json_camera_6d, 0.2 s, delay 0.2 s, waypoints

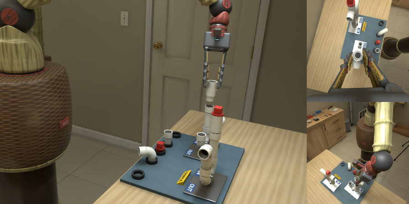R 212 -70 1102, -11 99 -2, -98 -11 15, 31. Camera 585, 4 -94 -35
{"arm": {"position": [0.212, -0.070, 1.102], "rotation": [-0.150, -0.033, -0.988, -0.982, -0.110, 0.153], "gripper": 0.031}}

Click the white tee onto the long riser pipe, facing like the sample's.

{"arm": {"position": [0.211, -0.064, 1.104], "rotation": [-0.154, -0.037, -0.987, -0.982, -0.104, 0.157], "gripper": 0.000}}
